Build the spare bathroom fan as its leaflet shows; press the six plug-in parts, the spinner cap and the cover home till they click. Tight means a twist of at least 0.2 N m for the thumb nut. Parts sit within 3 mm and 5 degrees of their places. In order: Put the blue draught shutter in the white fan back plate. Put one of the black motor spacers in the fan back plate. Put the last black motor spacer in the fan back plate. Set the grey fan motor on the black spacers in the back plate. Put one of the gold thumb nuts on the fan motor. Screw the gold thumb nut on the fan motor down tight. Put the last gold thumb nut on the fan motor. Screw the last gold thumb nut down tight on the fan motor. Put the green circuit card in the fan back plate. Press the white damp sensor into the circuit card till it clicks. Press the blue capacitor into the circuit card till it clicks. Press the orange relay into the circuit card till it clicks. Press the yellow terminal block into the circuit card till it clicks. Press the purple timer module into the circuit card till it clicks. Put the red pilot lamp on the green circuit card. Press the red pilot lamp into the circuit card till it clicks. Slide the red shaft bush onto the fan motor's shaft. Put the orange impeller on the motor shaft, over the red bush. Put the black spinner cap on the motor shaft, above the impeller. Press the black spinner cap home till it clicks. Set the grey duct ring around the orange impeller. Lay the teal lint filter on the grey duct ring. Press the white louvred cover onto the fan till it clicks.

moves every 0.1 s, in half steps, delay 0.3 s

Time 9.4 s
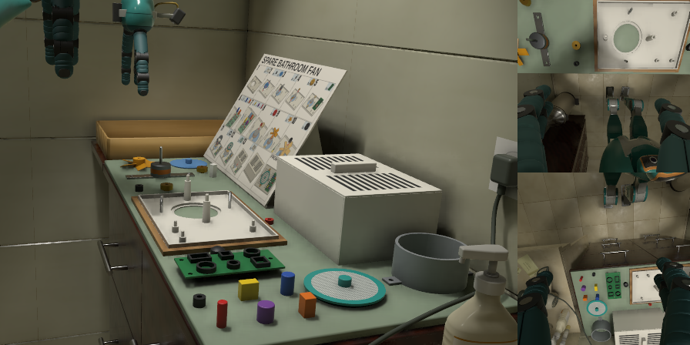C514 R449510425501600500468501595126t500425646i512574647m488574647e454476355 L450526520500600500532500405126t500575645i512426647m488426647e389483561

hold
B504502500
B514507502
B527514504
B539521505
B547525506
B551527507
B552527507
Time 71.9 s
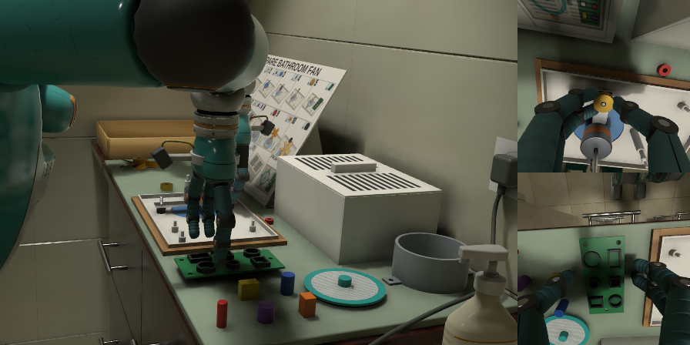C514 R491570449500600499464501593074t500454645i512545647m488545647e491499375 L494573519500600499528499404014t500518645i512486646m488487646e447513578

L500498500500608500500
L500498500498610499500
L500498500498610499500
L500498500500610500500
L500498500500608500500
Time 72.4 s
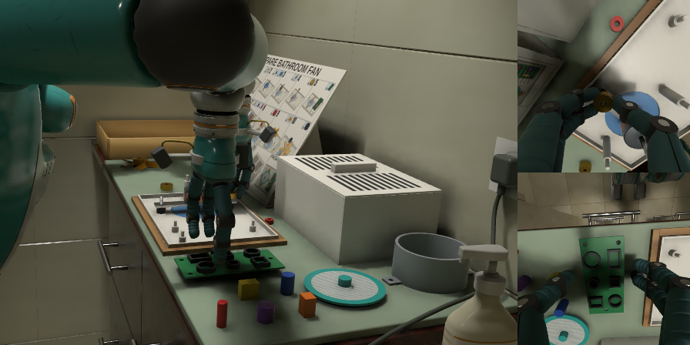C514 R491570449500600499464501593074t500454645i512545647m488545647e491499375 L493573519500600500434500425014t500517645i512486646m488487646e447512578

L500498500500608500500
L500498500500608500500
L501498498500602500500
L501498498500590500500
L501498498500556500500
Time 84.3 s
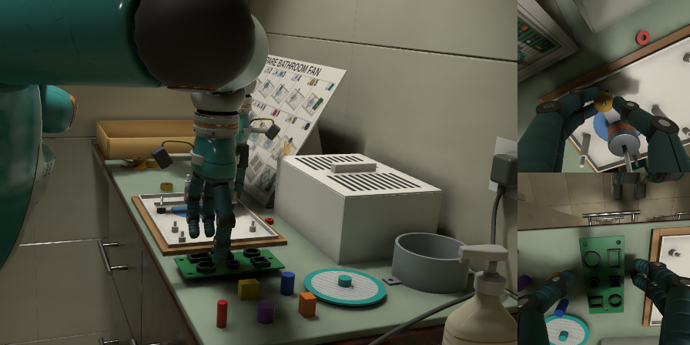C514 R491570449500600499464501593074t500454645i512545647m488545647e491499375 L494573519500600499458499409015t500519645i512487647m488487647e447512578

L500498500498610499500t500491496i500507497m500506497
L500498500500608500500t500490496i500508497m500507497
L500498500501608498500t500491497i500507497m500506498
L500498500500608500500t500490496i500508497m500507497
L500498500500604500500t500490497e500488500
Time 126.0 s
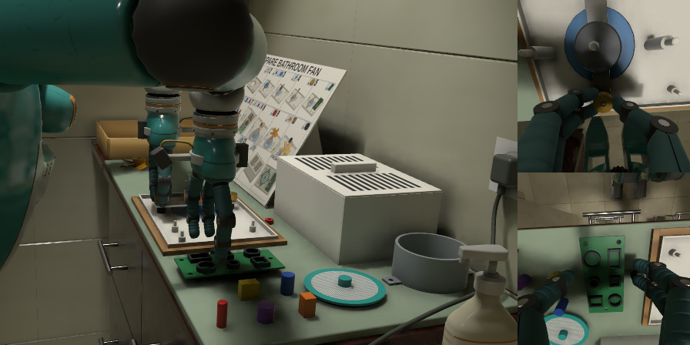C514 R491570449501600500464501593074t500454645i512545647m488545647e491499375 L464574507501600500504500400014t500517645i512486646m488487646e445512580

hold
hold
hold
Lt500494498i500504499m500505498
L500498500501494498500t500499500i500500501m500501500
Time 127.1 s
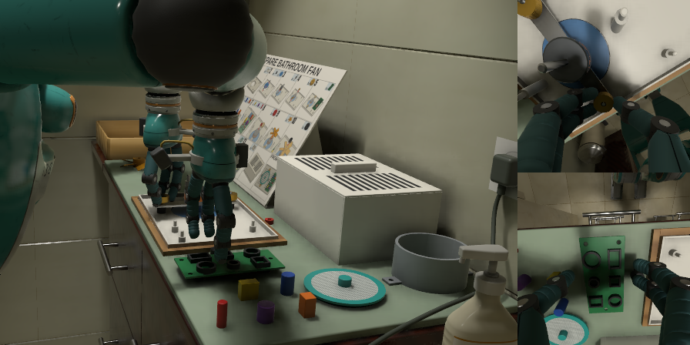C514 R491570449501600500464501593074t500454645i512545647m488545647e491499375 L464573507501600500496500400020t500521646i512483646m488484647e445512580

L498502499499390502500t500499500m500497500
L500502500499392502500t500500501i500499501e500506500
L500500500500392500500i500498501
L500498500500390500500
L498500499500392500500
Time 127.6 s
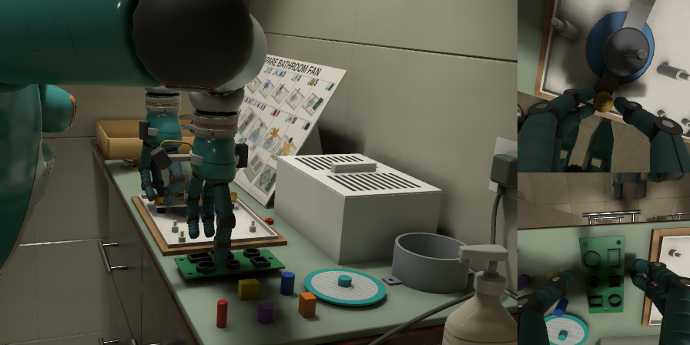C514 R491570449501600500463500593074t500454645i512545647m488545647e491499375 L464574507500600499582499443023t500521645i512481646m488481646e445515580

L500500500500392500500
L500500500500392500500
L500500500500392500500
L500500500500390500500e498506499
L500500500498392499500
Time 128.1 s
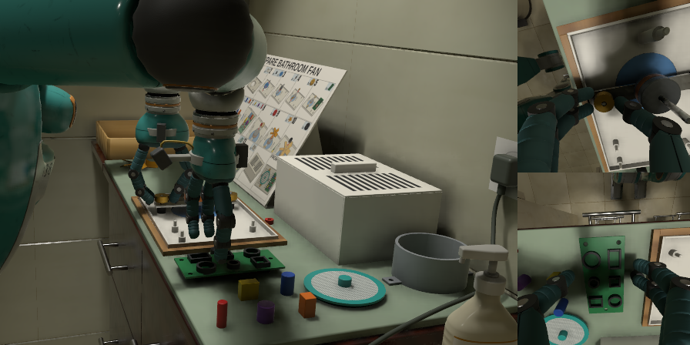C514 R491570449501600500463500593074t500454645i512545647m488545647e491499375 L464573507501600500592500539025t500522646i512480647m488480646e444518580

L500500500498398499500
L500502500500412500500
L500500500500444500500
hold
hold
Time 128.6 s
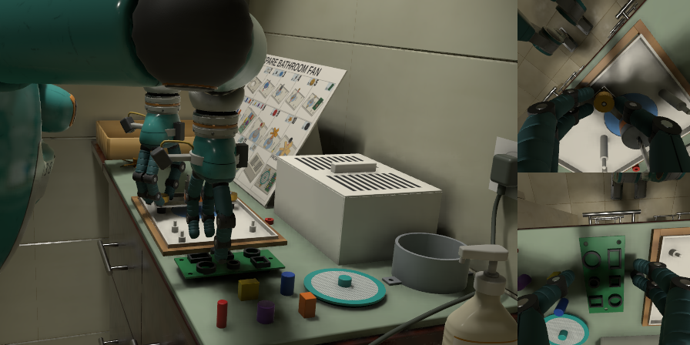C514 R491570449501600500464501593074t500454645i512545647m488545647e491499375 L464573507501600499530500595025t500522646i512480647m488480646e444521580

L500500500500500500500
hold
Lt500495500i500504500m500503500
Lt500494500i500505500m500504500
Lt500497500i500505500
Lt500500499i500505500m500504500
Li500505500m500504500
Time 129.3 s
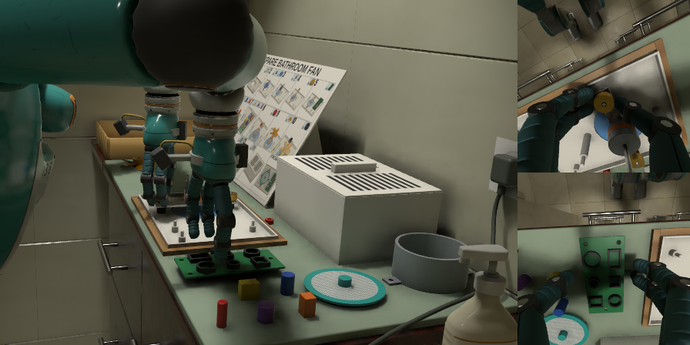C514 R491570449501600500463501593074t500454645i512545647m488545647e491499375 L464573507501600500514500599022t500520646i512481647m488481646e444521580

Li500500499m500504500
Li500499500m500504501
Lm500501501
Lt500494498i500505499m500503499
Lt500491497i500509498m500506497
Lt500494498i500506498m500504497
Lt500493498i500506498m500505498
L500500500500506500500t500492498i500506498m500505498
L500500500500538500500t500491497i500507498m500506498
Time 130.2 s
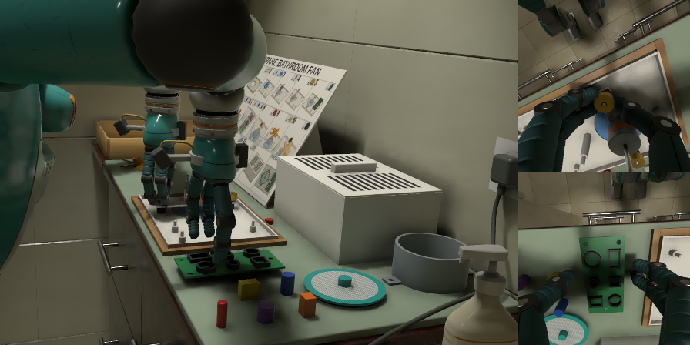C514 R491570449501600500463501593074t500454645i512545647m488545647e491499375 L464573507501600500514500599016t500520645i512486647m488487646e444521580

L500500500500574500500
L500498500500596500500t500491497i500508498m500507498
L500498500502606501500i500508497m500507497
L500500500502608501500t500490497
L500500500500610500500i500508497m500508497e503480502
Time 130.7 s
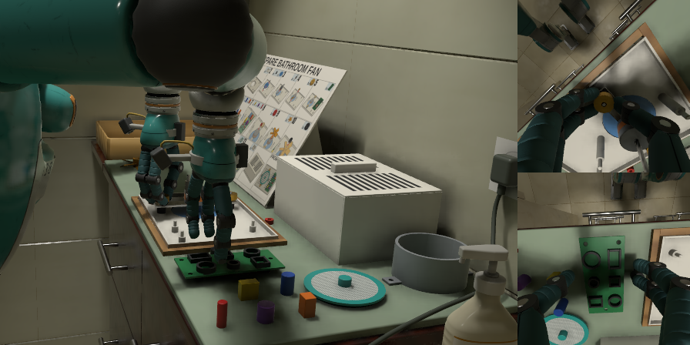C514 R491570449501600500463501593074t500454645i512545647m488545647e491499375 L464573507501600499564500577015t500519645i512487647m488487646e444520580

L500498500500608500500t500488496i500509497m500508497
L500498500501608498500t500488495i500510496
L500498500500610500500m500509496
L500498500500610500500
L500498500500608500500
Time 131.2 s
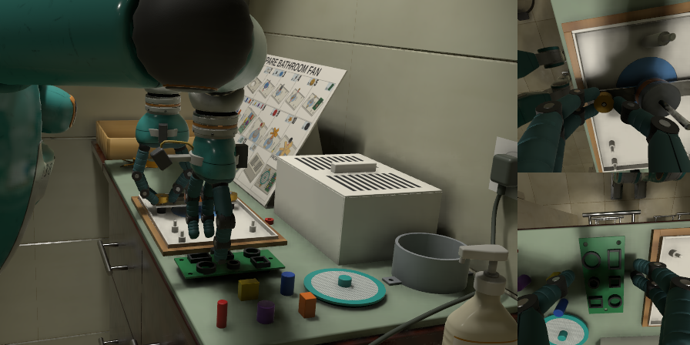C514 R491570449501600500463500593074t500454645i512545647m488545647e491499375 L464573507501600500599499488014t500518645i512487647m488487646e445516580

L501498498500608500500
L501498498500610500500
L500498500500610500500
L500498500501608498500e502484501
L500498500501608498500
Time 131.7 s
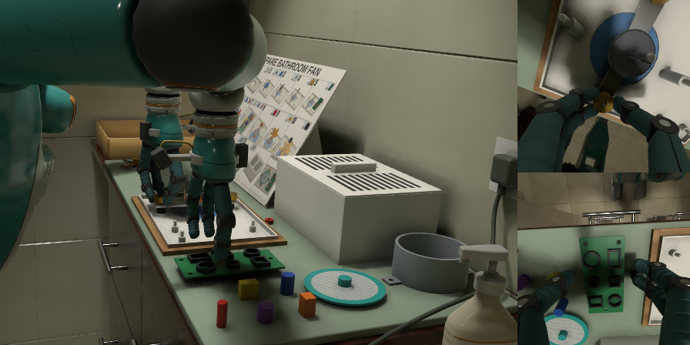C514 R491570449501600500463501593074t500454645i512545647m488545647e491499375 L464574507500600499543499410014t500518645i512487647m488487646e445514580

L500498500500602500500
L500498500500590500500
L500498500500556500500
hold
hold
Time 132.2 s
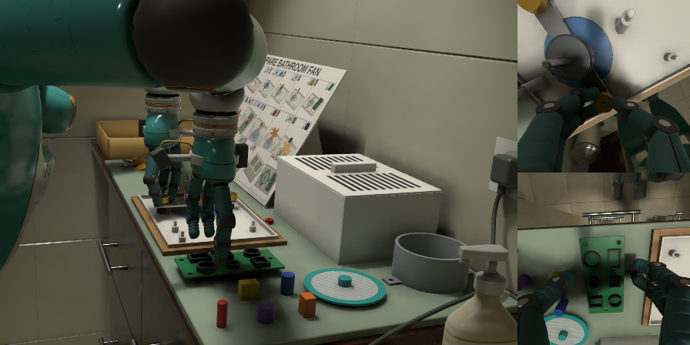C514 R491570449501600500463501593074t500454645i512545647m488545647e491500375 L464574507501600499461500408014t500518645i512487647m488487646e445511580

L500498500500500500500
hold
Lt500491497i500507497m500507497
Lt500497499i500503499m500502499
L500498500500494500500t500501500i500499500m500499500
L500498500500462500500t500502500i500498500m500498500
L500498500500428500500t500503500i500497500m500497500
L500500500500404500500i500497500m500497500
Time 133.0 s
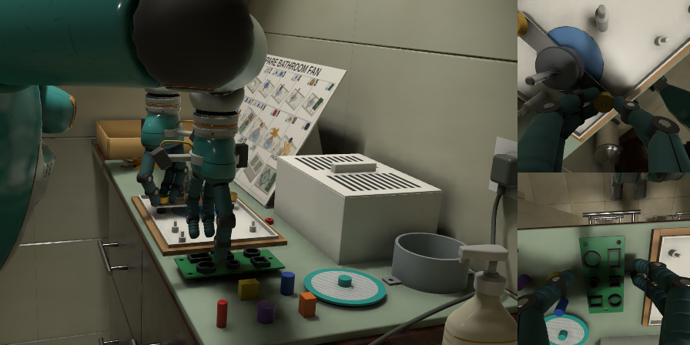C514 R491570449501600500463501593074t500454645i512545647m488545647e491500375 L464573507501600499455500411016t500520645i512486647m488486646e445511580

L500500500500396500500t500502500e500504500
L498500499500392500500t500500499
L500500500500392500500t500499500i500496500m500497500
L500502500497392501500
L500500500498392499500
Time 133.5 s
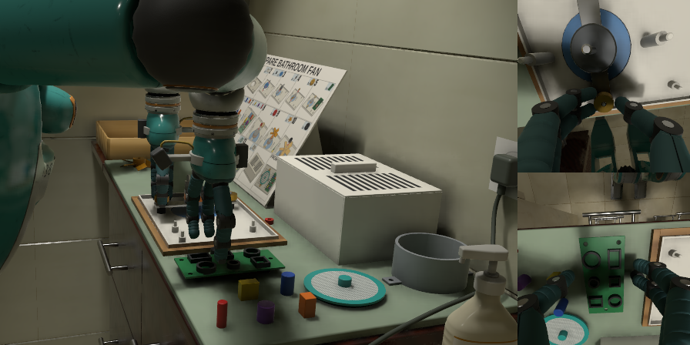C514 R491570449501600500463501593074t500454645i512545647m488545647e491499375 L464573507501600500536500407023t500523645i512483647m488483646e445513580

L499500502500390500500e498506499
L500500500500390500500m500499500
L500500500500392500500
L498502499499392502500
L500500500500390500500
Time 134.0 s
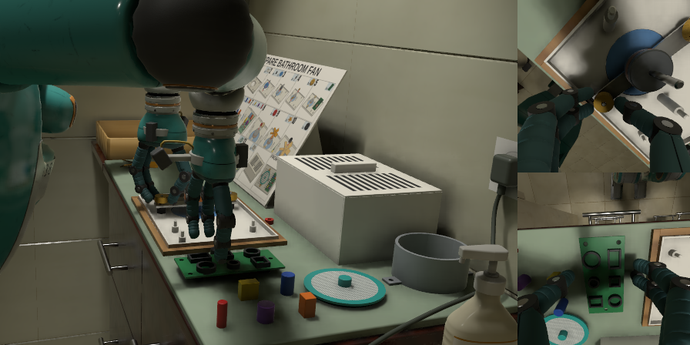C514 R491570449501600500464501593074t500454645i512545647m488545647e491499375 L464573507501600500598499480025t500522645i512479647m488480646e445515580

L500500500500392500500e500506500
L500500500498392499500
L500500500500394500500
L500500500500398500500
L500500500500410500500
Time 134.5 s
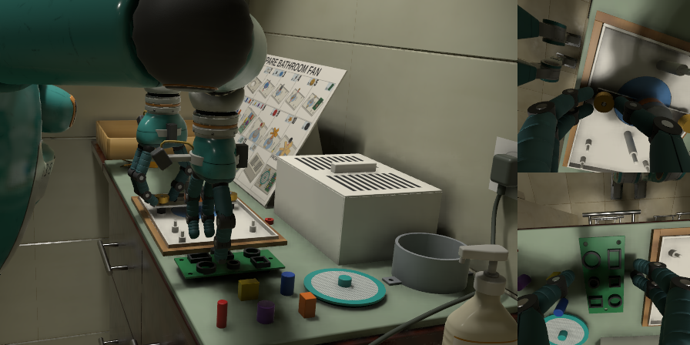C514 R491570449501600500463500593074t500454645i512545647m488545647e491499375 L464573507501600499569500572025t500522645i512479647m488480646e444519580

L500500500500444500500
L500500500500480500500
hold
hold
Lt500495500i500506500m500505500
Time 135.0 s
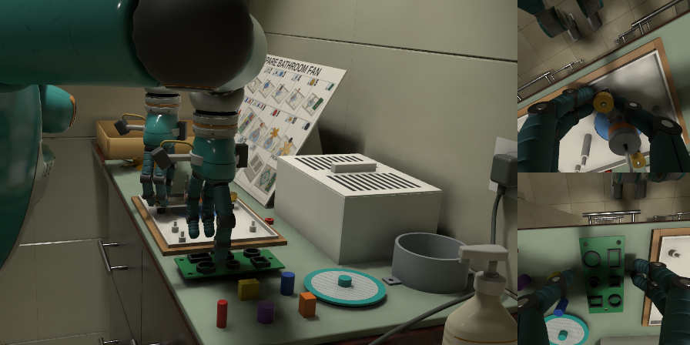C514 R491570449501600500463501593074t500454645i512545647m488545647e491499375 L464573507501600500514500599025t500522645i512479647m488480646e444521580

hold
Lt500495500i500506500
L501500498500508500500t500501500i500506500m500505500
L501500498500538500500i500506500m500500499
L500500500500572500500t500494498i500504498m500503499
L500500500500594500500t500487496i500506497m500506498
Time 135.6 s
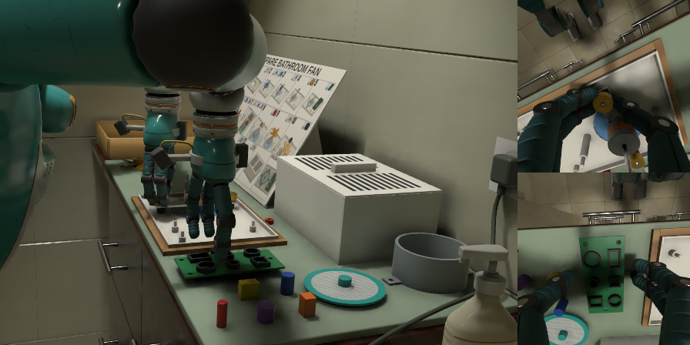C514 R491570449501600500463501593074t500454645i512545647m488545647e491499375 L464573507501600500516500599018t500519646i512484647m488484647e444521580

L500500500500604500500t500483494i500509495m500509497e503482502
L500500500500608500500
L501498498500610500500i500509496m500508497
L499498497500610500500i500509497
L498498499500608500500
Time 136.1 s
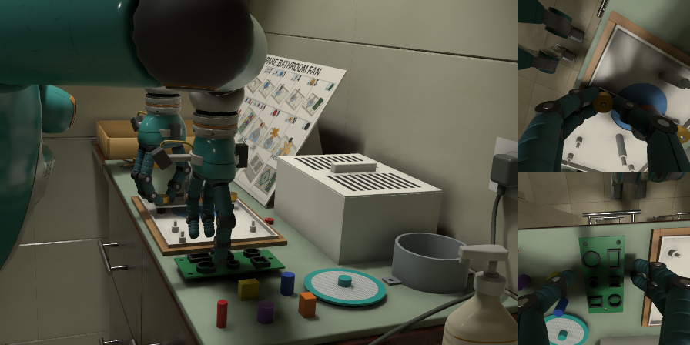C514 R491570449501600500463501593074t500454645i512545647m488545647e491500375 L464574507501600499584500554014t500517645i512487646m488486646e444518580

L498498499501608498500
L500498500501610498500
L500498500502608501500e502482501
L500498500502610501500
L499498502500610500500t500489495i500508497m500507497
